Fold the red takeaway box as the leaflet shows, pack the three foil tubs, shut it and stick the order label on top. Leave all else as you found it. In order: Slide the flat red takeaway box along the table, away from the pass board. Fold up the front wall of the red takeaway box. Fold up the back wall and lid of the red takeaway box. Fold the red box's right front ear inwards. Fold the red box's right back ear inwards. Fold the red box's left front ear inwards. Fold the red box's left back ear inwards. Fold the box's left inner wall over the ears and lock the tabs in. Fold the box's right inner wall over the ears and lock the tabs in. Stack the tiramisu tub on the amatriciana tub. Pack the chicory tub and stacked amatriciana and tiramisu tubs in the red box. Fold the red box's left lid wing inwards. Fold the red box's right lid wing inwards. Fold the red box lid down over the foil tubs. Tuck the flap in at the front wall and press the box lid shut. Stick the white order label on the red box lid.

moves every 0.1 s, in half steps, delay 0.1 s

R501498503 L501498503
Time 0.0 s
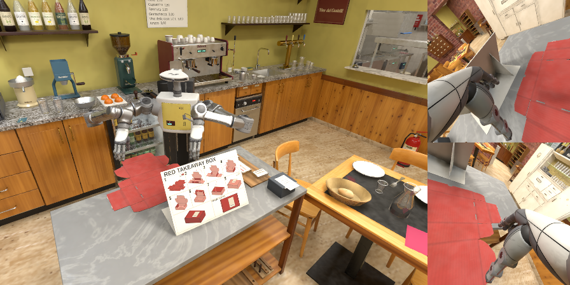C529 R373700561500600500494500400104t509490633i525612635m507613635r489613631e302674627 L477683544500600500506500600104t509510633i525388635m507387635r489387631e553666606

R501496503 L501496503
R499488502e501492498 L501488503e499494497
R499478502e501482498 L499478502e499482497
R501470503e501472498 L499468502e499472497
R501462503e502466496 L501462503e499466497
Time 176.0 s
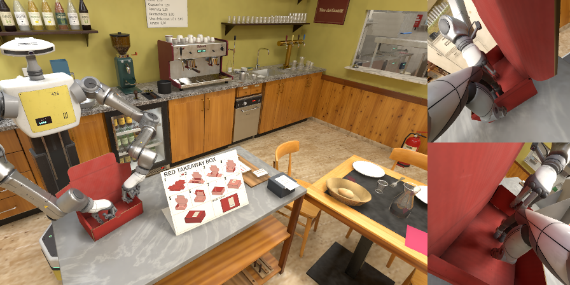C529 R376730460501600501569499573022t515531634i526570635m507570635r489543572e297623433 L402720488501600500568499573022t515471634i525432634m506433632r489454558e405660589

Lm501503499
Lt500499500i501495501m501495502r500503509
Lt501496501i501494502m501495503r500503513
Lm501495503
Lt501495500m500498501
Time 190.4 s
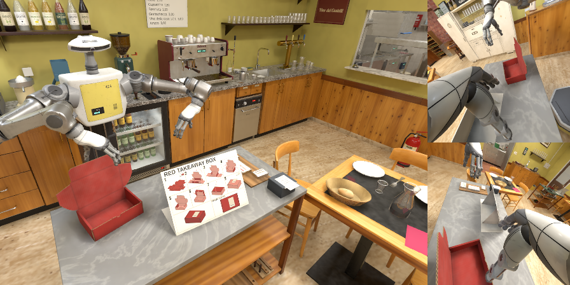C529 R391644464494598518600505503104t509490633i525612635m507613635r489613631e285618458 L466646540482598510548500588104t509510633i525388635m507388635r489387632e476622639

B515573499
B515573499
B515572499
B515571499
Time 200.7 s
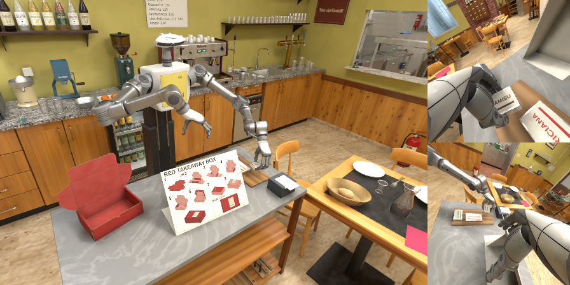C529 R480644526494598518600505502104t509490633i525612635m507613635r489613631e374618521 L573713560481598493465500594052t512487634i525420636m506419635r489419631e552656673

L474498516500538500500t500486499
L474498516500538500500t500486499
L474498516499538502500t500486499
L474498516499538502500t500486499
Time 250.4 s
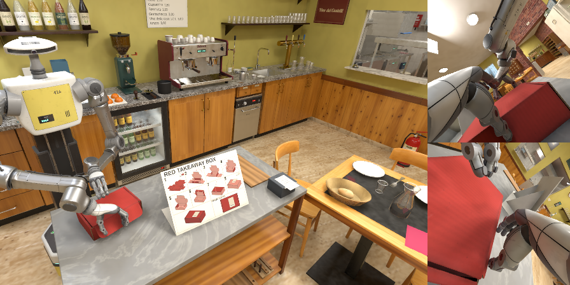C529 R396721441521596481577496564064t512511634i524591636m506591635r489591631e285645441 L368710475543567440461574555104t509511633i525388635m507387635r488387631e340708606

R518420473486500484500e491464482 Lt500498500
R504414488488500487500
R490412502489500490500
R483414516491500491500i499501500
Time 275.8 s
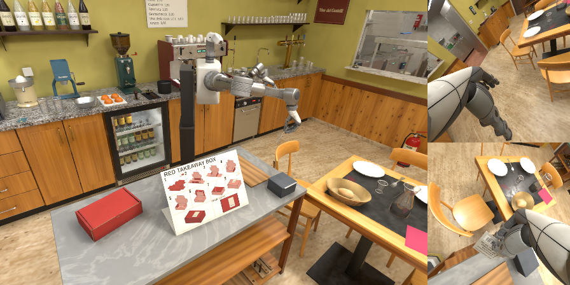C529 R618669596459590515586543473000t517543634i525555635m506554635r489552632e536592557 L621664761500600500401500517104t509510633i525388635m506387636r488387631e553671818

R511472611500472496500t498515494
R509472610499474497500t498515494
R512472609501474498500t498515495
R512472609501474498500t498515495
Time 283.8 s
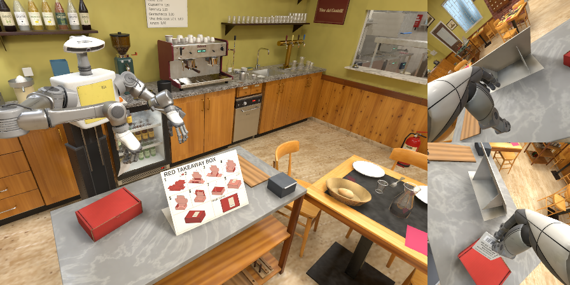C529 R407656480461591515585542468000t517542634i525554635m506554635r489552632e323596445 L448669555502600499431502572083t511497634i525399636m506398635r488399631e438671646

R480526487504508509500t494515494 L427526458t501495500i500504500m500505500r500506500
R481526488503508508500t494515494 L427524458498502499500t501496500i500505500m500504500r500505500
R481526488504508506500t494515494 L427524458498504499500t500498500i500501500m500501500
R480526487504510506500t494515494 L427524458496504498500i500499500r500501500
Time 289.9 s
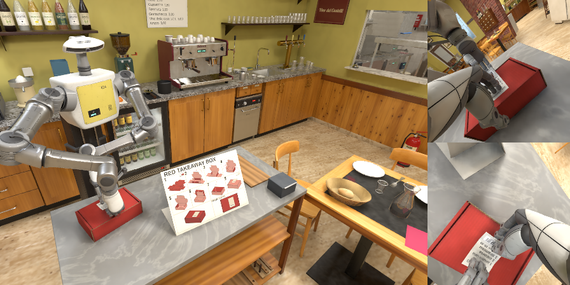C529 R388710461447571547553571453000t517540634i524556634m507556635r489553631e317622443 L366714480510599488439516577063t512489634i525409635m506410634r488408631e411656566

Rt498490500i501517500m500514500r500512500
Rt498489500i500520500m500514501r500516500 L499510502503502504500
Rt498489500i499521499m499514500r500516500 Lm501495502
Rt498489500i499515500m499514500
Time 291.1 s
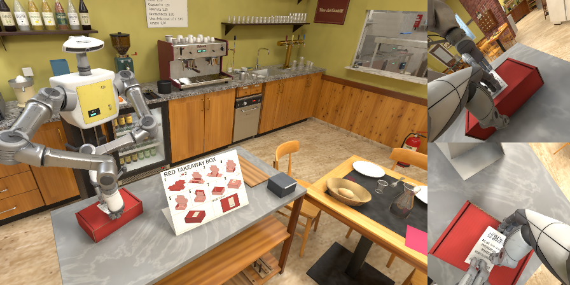C529 R388709461448571547554570453042t514521634i525581635m506577633r489581631e317622443 L366714480510599487439516578067t512489634i525409635m507404636r488408631e411656566

R504506497m501517503 Lm500508500
R515504488i501503501 Lm499509500
R523498476m501517503
R525482468500500500500 Lm499510500
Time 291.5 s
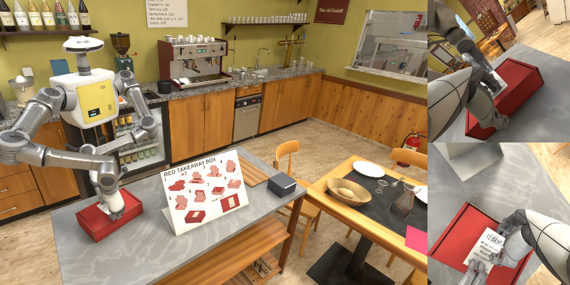C529 R389708459448571547553570453043t514521634i525582636m507579635r489581631e318622443 L366714480510599487439516578066t512489634i525409635m507405636r488408631e411656566

R510466463499498497500i501500500m500518502e501476498 Lm499511500
R471454460496494494500i499498499m500507500
R434448462491490491500i499497499m500492499 Lm499510500
R417446464490488488500m500487499
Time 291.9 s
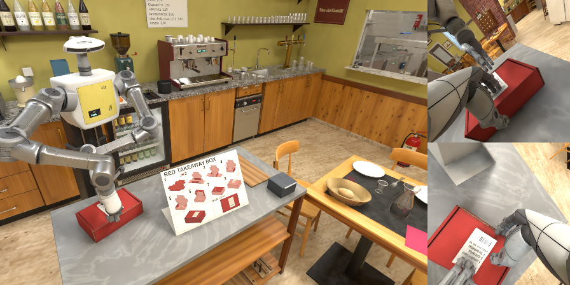C529 R388701450449574544557567453051t514521634i525582636m507594637r489581631e316617443 L367714480510599487440516578065t512489634i525409635m507408635r488408631e411655566

R426454469492490489500m500489499
R460476482 Lm500510500
R491494495m500497499 Lm500511500
hold
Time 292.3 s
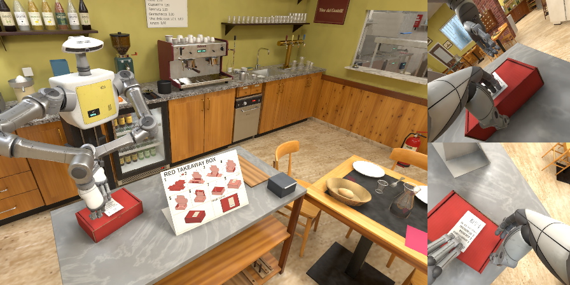C529 R375694445451579537564561453044t514521634i525580635m507581636r489581631e299609441 L366714480510599487439516578065t512489634i525409635m506407635r488408631e411655567

R501498503 Lm500511500
R488492501497498496500 L495510511
R457478496492492485500 L483510520
R428466492486486475500 L479508523504498505500
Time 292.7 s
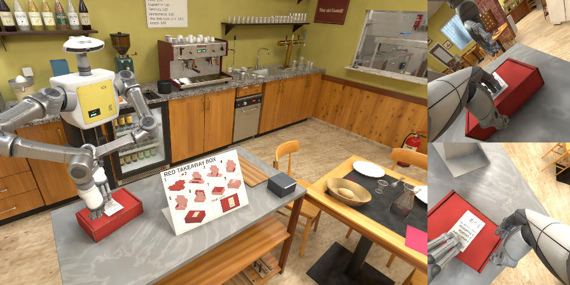C529 R374694444452580535565559453043t514521634i525580635m507580635r489581631e298609441 L366714480510599487439516578065t512489634i525409635m507407636r488408631e411656566

R412460491485484472500 L495508506510500507500m499513499
R412460491485482472500 L516506486512500511500e505486496
R418462489485482472500 L532506476514500512500e511466488
R419464488486484470500 L539506473514500512500e513458484
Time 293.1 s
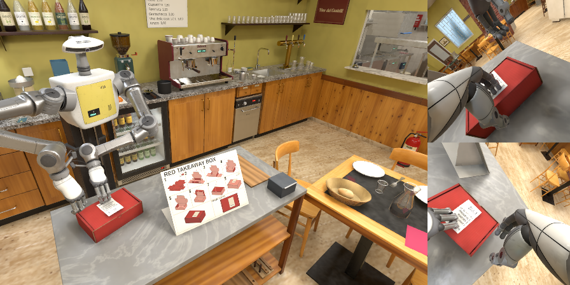C529 R357686441467592519581538456043t514521634i525580635m507580635r489581631e273598446 L366713480506599492439511578060t512489634i525409635m506417634r488408631e411655566

R416466489486484470500 L541506472512498511500i500499500e510462485
R427470490488486476500 L541506472512498511500m500498502e505462485
R458482494493492487500 L539506473513500509500i500494501m500496502e500460482
L540506471513500509500i500491501m500494502e497470485
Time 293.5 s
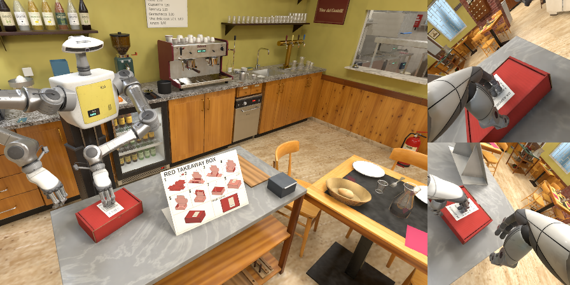C529 R341679439484598506591518463043t514521634i525580635m507580635r489581631e252583459 L374712474500600500439500579054t512489634i525416634m506421634r488408631e414646563

L542506470512498508500i500488501m501492502e492478485
L542508470512498508500i500485501m501491502e490474484
L539506473512500508500i500486501m501489501e488466480
R498498504 L531506478512500508500i500486501m500488501
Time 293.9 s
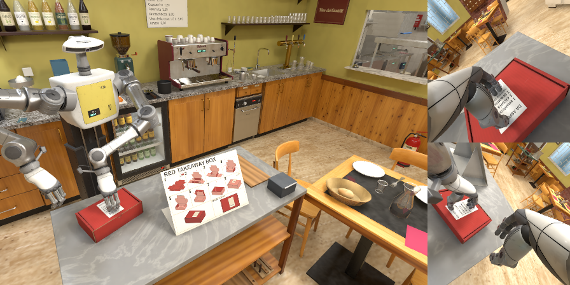C529 R341679438484598506591517463043t514521634i525580635m507580635r489581631e251582460 L381712467495600507439491579058t512489634i525414635m507417635r488408631e413638559

L519506489i500486500m500487500
L507508499m500491500
hold
hold
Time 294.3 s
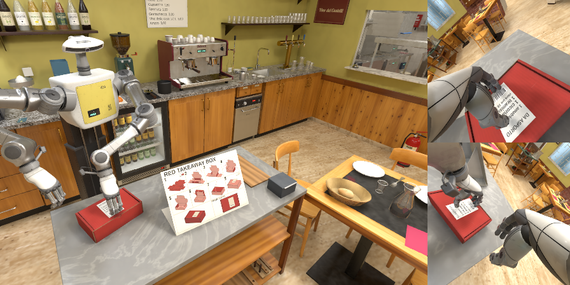C529 R341679438484598506591517463043t514521634i525580635m507580635r489581631e251582460 L384711464492599510439487578067t512489634i525407636m507405635r488408631e412635557

Lm500498500
Lt500502500i500491499m500496500r500498500
L503482508t499506500i500488499m499493500r500494500
L505444516t499509500i500484498m499489500r500491500e521456502
L515424537504504502500t499509500i500495500m500493500r500492500e546436515
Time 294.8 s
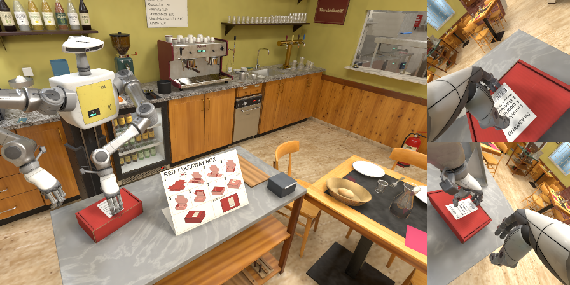C529 R341679438484598507591517463043t514521634i525580635m507580635r489581631e251582460 L385709465492599510439487578079t511493634i525396635m506400635r488404631e413634558

L524434564502508501500i500503501m500499500e565448535
L532446582502508501500i500506501m500503500e574460553
L534452587504508502500m500503500e572464561
L535456585505510503500i500502500e567464563
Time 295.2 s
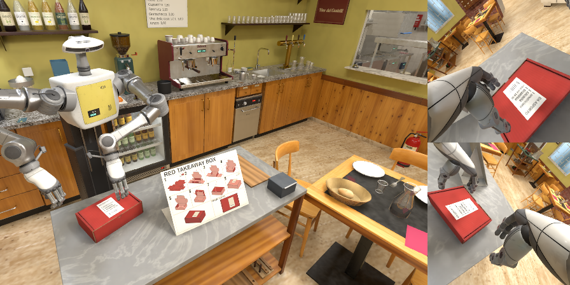C529 R341679438484598506591517463043t514521634i525580635m507580635r489581631e250581460 L391695477492599511443487581087t510500634i525397635m506397635r488398631e426623565

L536458583504510502500e561466565
L535456585504510502500
L534454587504510502500
L535456585504510502500
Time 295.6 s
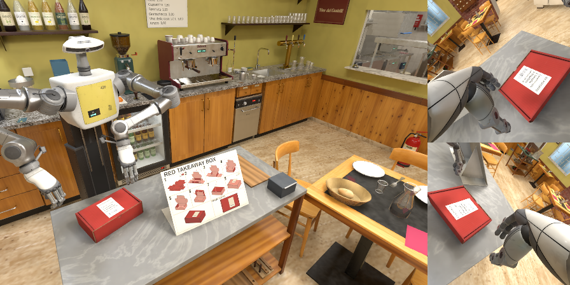C529 R341679438484598507591517463043t514521634i525580635m507580635r489581631e250581460 L399687495492599513449485584086t510500634i525398635m506398635r488398631e441616580

L536456583504510502500e543462578
L525470562e526468554
L508486529e512484520
hold
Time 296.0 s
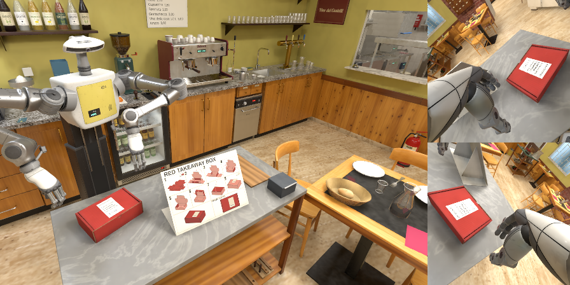C529 R341679439484598506591517463043t514521634i525580635m507580635r489581631e250581460 L405679509492599514453484587086t510500634i525398635m506398635r488398631e450609595

L497498501
hold
hold
hold
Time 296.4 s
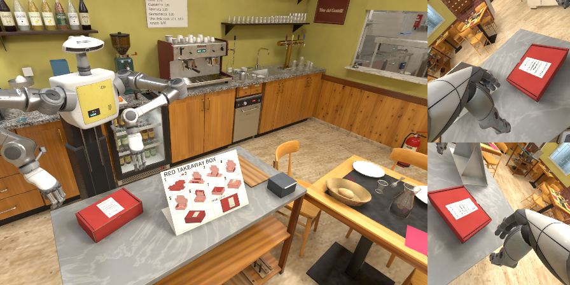C529 R341679438484598507591517463043t514521634i525580635m507580635r489581631e250581460 L405679509492599515453483587086t510500634i525398635m506398635r488398631e450608595

hold
hold
hold
hold
hold
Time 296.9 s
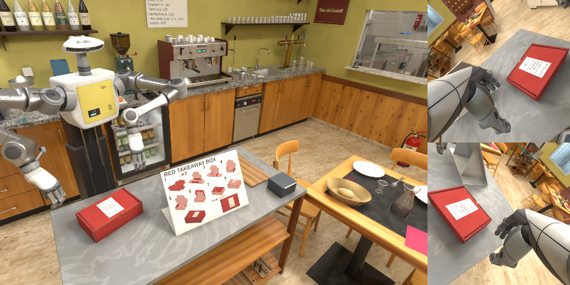C529 R341679438484598507591517463043t514521634i525580635m507580635r489581631e250581460 L405679509492598515453483587086t510500634i525398635m506398635r488398631e450608595

hold
hold
hold
hold
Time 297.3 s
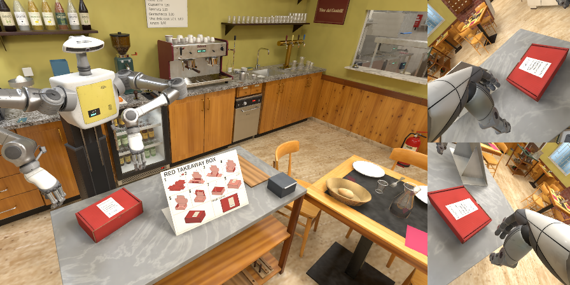C529 R341679438484598507591517463043t514521634i525580635m507580635r489581631e250581460 L405679509492598515453483587086t510500634i525398635m506398635r488398631e450608595

hold
hold
hold
hold
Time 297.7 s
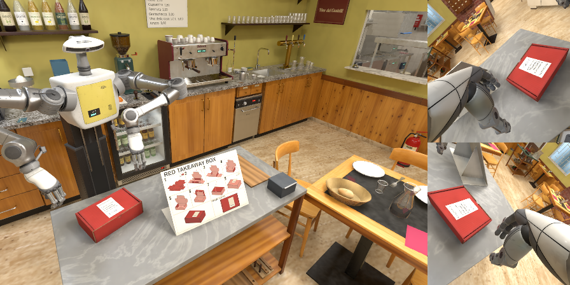C529 R341679438484598507591517463043t514521634i525580635m507580635r489581631e250581460 L405679509492598515453483587086t510500634i525398635m506398635r488398631e450608595

done
